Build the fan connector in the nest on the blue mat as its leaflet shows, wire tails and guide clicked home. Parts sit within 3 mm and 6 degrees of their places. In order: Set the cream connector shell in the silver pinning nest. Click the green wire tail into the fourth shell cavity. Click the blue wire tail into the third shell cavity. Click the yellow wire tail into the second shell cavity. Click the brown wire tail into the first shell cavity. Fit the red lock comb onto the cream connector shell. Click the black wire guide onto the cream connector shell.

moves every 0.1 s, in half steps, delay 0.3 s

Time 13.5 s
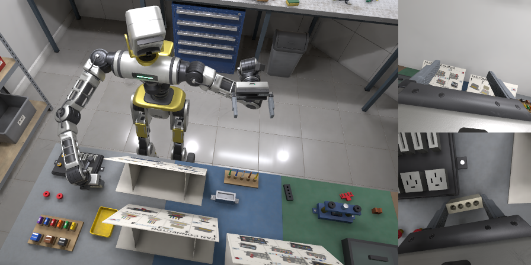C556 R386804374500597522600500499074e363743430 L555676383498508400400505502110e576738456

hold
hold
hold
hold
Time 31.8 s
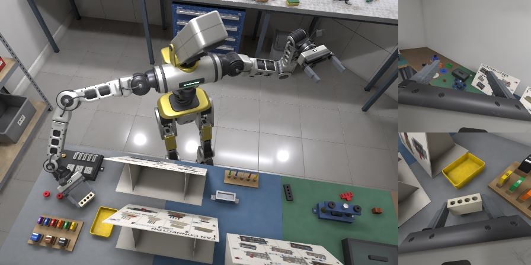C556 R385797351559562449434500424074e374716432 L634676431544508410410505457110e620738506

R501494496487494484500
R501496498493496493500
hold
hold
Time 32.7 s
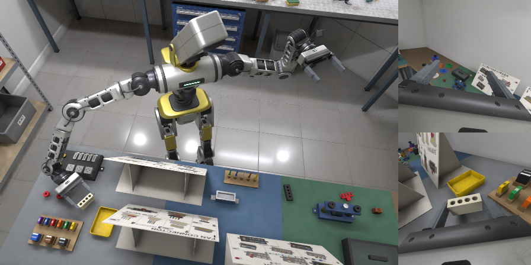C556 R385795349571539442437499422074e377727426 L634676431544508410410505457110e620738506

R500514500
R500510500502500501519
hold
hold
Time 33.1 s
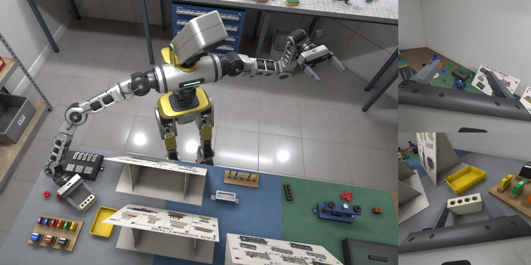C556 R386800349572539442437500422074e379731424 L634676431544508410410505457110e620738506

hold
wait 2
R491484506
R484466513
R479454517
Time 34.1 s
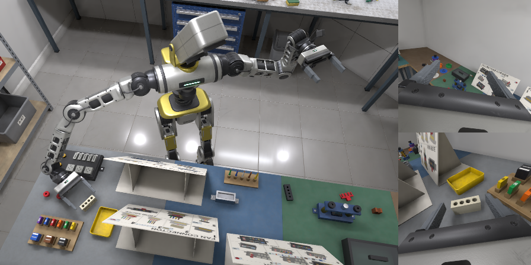C556 R383795351572540443437500422093e377727427 L634676431544507410410505457110e620738506

R499496502523494527506
R499498502523494530500
R499500502522494529500
R499500502520494528500
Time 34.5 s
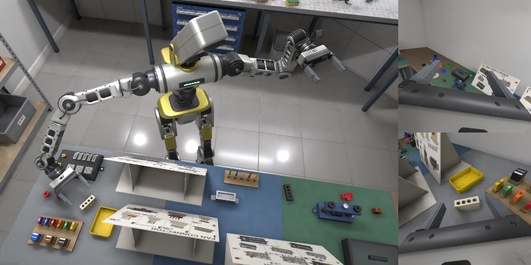C556 R380790354567554449439500421093e375717431 L634676431544507410410505457110e620738506

R499502502520494531500
R498502503520496531500
R498504503519496529500
R498506503520498528500
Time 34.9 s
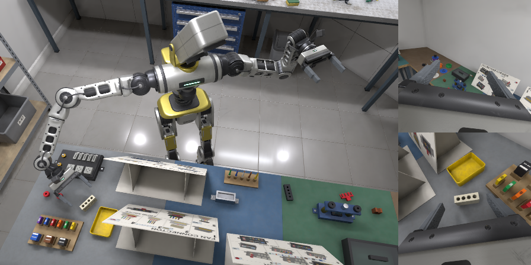C556 R380790354557572460442500418099e374714433 L634676431544507410410505457110e620738506

R499506502522498529500
R498504499520500531500
R501504498520502531500
R503504495522504532500
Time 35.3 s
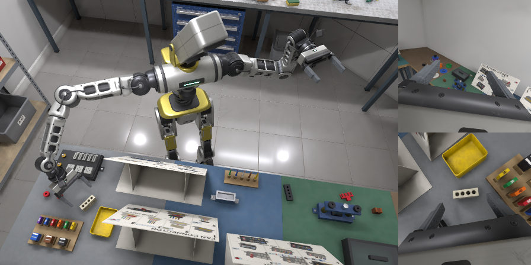C556 R380790354541587473444500417099e374712433 L634676431544507410410505457110e620738506

R507506493524504533500
R509508489522506532500
R512508489522508532500
R514506486522508532500e530540448
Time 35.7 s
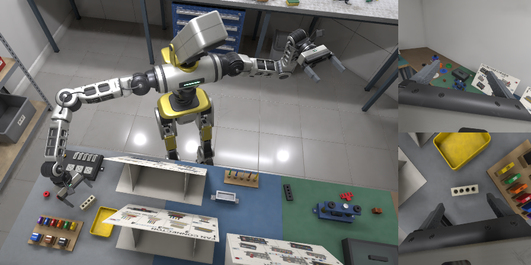C556 R380791354520597487443500418099e375716429 L634676431544507410410505457110e620738506

R518506483522506532500e537534441
R514502486518504527500e534526453
R510502492514504519500
R504502498508502510500
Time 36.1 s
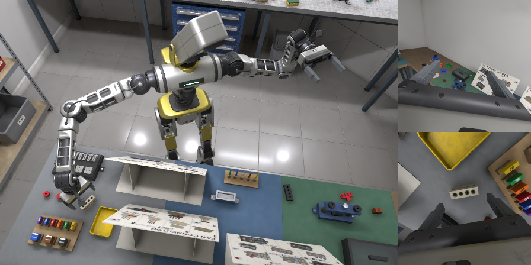C556 R383793351497600503439501421099e380725420 L634675431544508410410505457110e620738506

hold
R499500502
hold
hold
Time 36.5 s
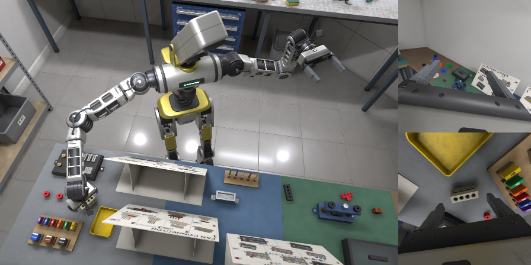C556 R386793349482598514437500422099e386729412 L634676431544508410410505457110e620738506

hold
R499514502
R496530502
R495544504
R495548504
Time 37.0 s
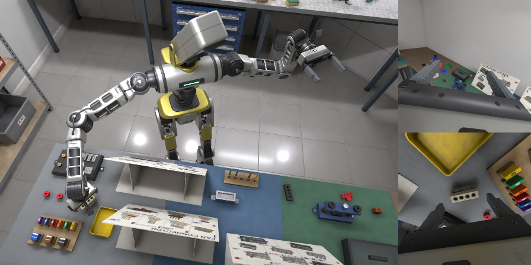C556 R385793349482597514437500422099e386729413 L634676431544508410410505457110e620738506

R496538502
R497520501
hold
hold
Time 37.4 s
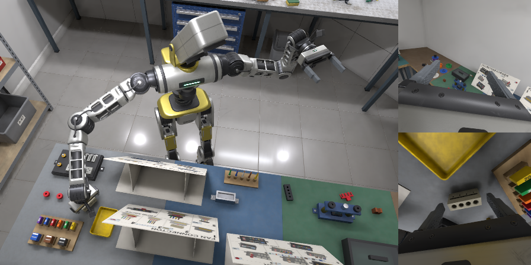C556 R384802350482597514437500422099e386732412 L634676431544508410410505457110e620738506

R500500500500500500460
R500500500500500500460
R500500500500500500460
R500500500500500500490
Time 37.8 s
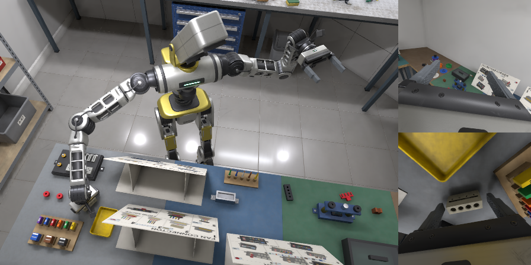C556 R384804350482597514437500422099e387732412 L634676431544508410410505457110e620738506

R500500500500500500490
R500500500500500500490
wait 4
R500480500
R500460500500498500500
R498454499502488501500
R496460499503476502500
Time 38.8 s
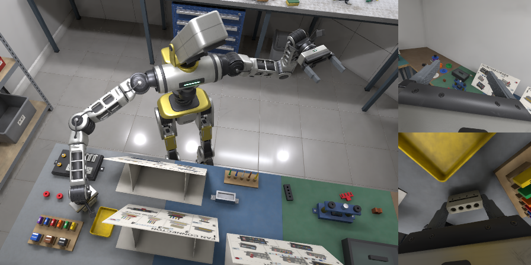C556 R384804350482597514437500422074e387732412 L634676431544508410410505457110e620738506

R493458496504468505500
R494452494503466507500
R501450491504464508500
R504452491503464509500
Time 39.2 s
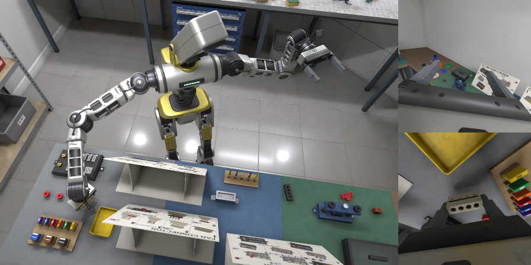C556 R384796350480597513444500417074e385729413 L634676431544507410410505457110e620738506

R509454489503464509500
R512454489503464509500
R518454488503462509500
R522454486501462510500
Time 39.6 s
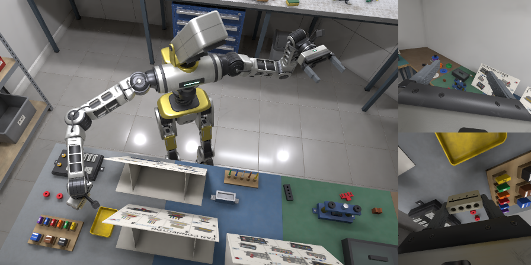C556 R384785348472596509468500405074e384727414 L634676431544508410410505457110e620738506

R524456485501464510500
R529458486501464510500
R534458485499464509500
R538458482498464511500
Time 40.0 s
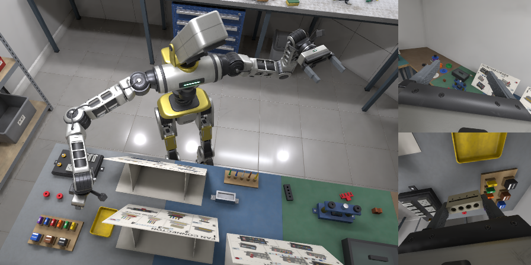C556 R387776346464593502495500400074e384725413 L634676431544508410410505457110e620738506

R543458483498464511500
R546460482496464509500
R551460481497464508500
R556460482497462508500
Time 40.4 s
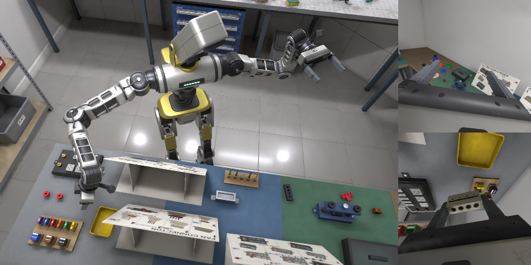C556 R395765342457590489525500403074e386724411 L634676431544507410410505457110e620738506

R561460481496462507500
R564462480496464507500
R570462482496464507500
R576462481496462507500
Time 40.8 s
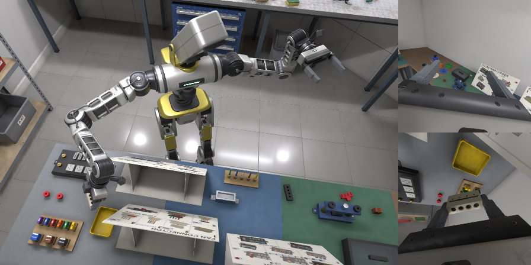C556 R405758339457587477548500412074e387723409 L634676431544508410410505457110e620738506

R582464483494462506500
R587464481495464504500
R594464481496464502500
R600464483496462502500
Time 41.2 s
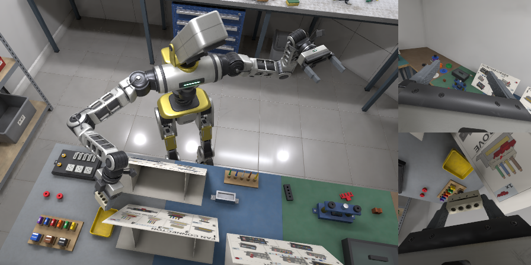C556 R422748334462583460572500431074e393723403 L634676431544508410410505457110e620738506

R607466485496464502500
R610468487497466501500
R610472490500468500500
R611474493501468498500
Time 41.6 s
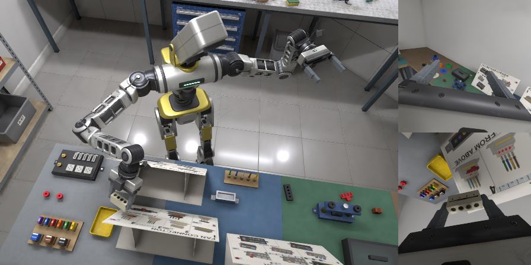C556 R439742331471582450587500450074e400722397 L634676431544508410410505457110e620738506

R612476495501472498500
R612480498503474499500
R613482501504476498500
R611486503506478499500
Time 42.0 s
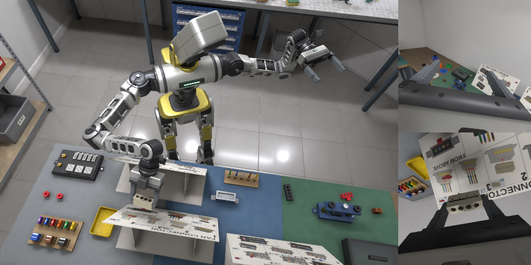C556 R463736329484581444596500472074e413720389 L634676431544508410410505457110e620738506

R611488507507480500500
R611492510508482498500
R611496517511486498500
R609502520513488499500
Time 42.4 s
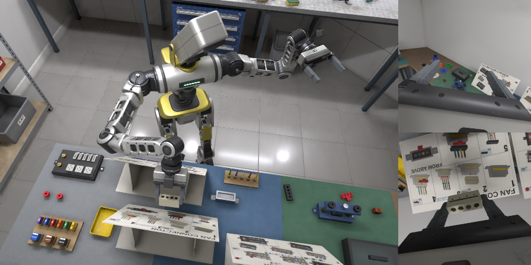C556 R490732329495584445600501491074e434715382 L634676431544508410410505457110e620738506

R608510526513490499500e598494505
R605516530514494500500
R600528538516498501500
R592538545517502500500
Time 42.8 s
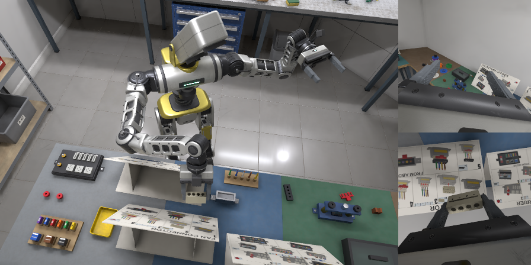C556 R510731332500587452600500501074e448712381 L634676431544508410410505457110e620738506

R579556551518510498500
R564572552518518498500
R547586548516520498500
R531594543513516499500
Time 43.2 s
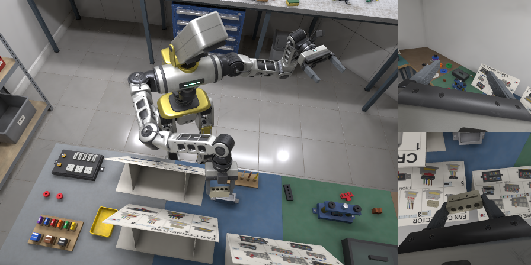C556 R532737340501593462600500503074e469711385 L634676431544508410410505457110e620738506

R517602536510512499500
R510606528507510500500e503564509
R505606521506506499500
R504600515
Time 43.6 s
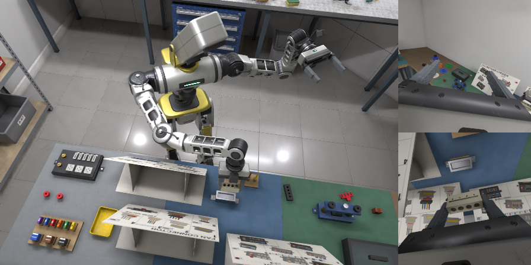C556 R543754350497596473599500490074e478719389 L634676431544508410410505457110e620738506

R500584507500502500500
R499564504
R499534502
hold
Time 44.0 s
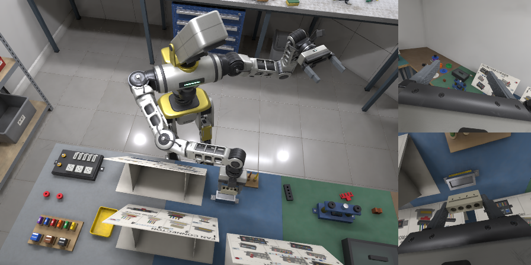C556 R544779355496597478599500485074e478733391 L634676431544508410410505457110e620739506

hold
hold
hold
R498514503
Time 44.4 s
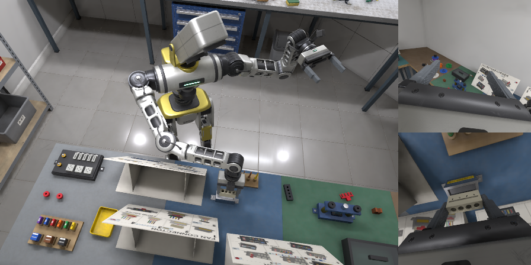C556 R544785355496597477599500484074e478735392 L634676431544508410410505457110e620738506

R496528507501498498500
R497530505
R497522501
R498518499
R500518500
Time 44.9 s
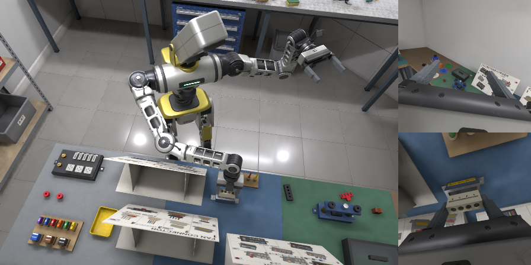C556 R544789356497597478599499485074e477737392 L634676431544508410410505457110e620738506

R500516500
R500512500
R500508500
R502506501
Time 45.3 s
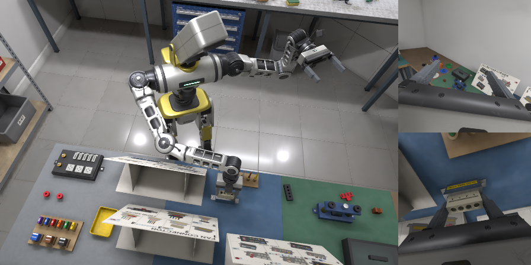C556 R543793356497597478599500485074e477739392 L634676431544508410410505457110e620738506

hold
hold
R500500500
R500500500500500500500
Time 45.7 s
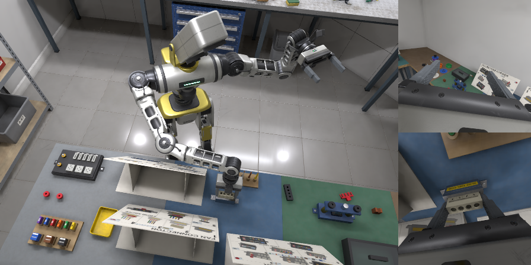C556 R543794356497597478599500485074e477739393 L634676431544507410410505457110e620738506

hold
hold
R500500500500500500515
hold
hold
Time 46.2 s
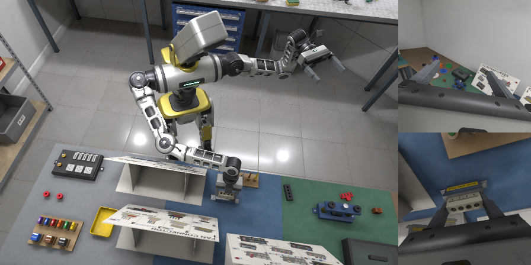C556 R543794356497597478599500485074e477739393 L634676431544508410410505457110e620739506

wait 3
R501482506 L485518490503506502460
R501464510 L468540476505512503460
R502452511 L452560460509520504460
R502450511503502499500 L440574450511524505460
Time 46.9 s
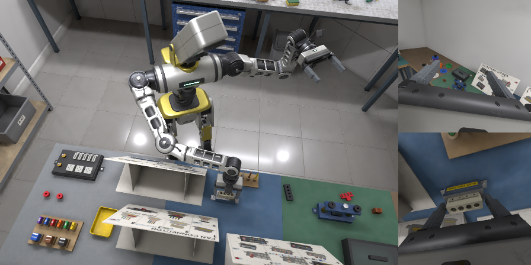C556 R543794356497597478599500485089e477739393 L634676431544508410410505457110e620738506

R503456509506510499500 L435580447511526505460
R504464508508518498500 L432584447512528503479
R509464508514526497500 L432582447514528504500
R511458505517532497500 L431582449514528504500
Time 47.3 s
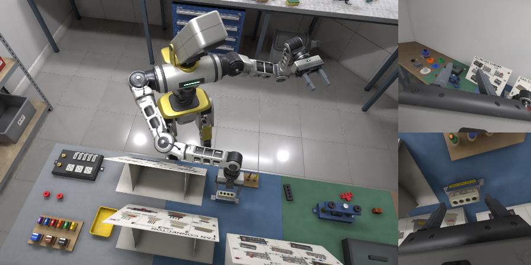C556 R544785358497598478599500485089e477736391 L625687424532514406405504469040e618744505

R507450500516534494500 L431582451515528503500
R503446495517532492500 L431584451516528501500e494508508
R499444490518532491500 L429584455516528501500e498500506
R496442485517532490500 L428584456516526501500
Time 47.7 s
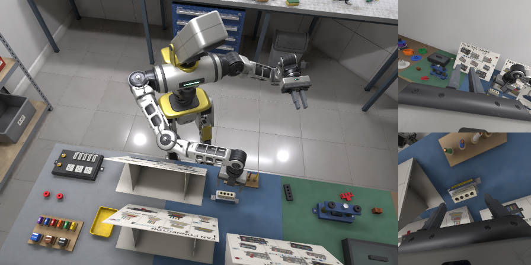C556 R546775360496599490594500465089e482729392 L609707411509525404400503491019e614752505

R492440480517532490500 L429584459516526501500
R487440477515534488500 L429584462516524498500
R483440474513534487500 L430586468516522498500
R478438471513532487500 L429586469516520498500
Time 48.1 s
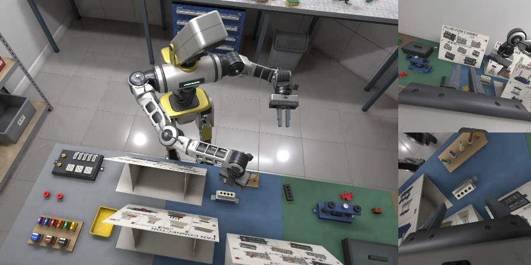C556 R545765358501600501584500446089e483723392 L596723403492535407400502509019e614752506

R475438469514532486500 L430586472517518497500
R472438467513532485500 L429586476515516496500
R467438463510534485500 L428588478514514497500
R464438461510534485500 L427588480514514497500
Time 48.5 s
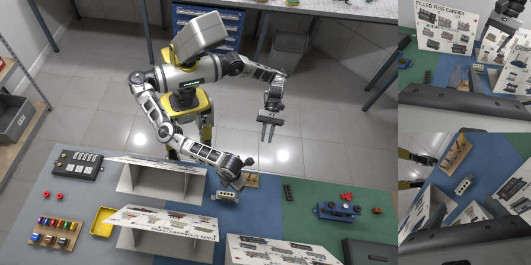C556 R542751353511599510568500427089e481715391 L580741395478546414403501526019e616751502

R461440462508534484500 L429588484512514496500
R456440461507532483500 L431586488513512495500
R453440459506532484500 L443568491512512496500
R452442460506534484500 L460548495509512497500
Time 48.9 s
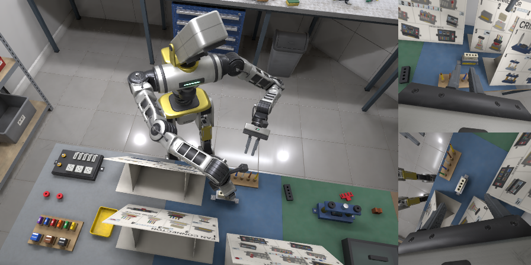C556 R535738345526596514548500412089e475709388 L565760390470555422407500536019e611759492

R449444461504536483500 L481526497
R445446460501534484500e454500486 L494508498
R440446460501534484500e453500490 L500500500
R441450463501534484500
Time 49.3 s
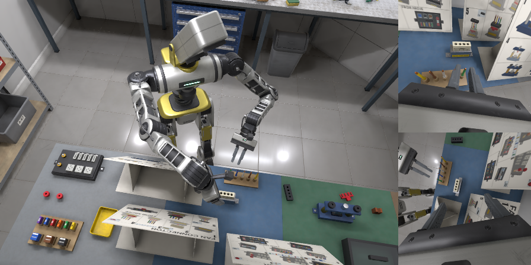C556 R525725336540591511525500403089e466705385 L553775388465562430411500545019e605766486

R437452465500534486500
R434454470499536487500
R431456473497536486500
R430460475497536486500
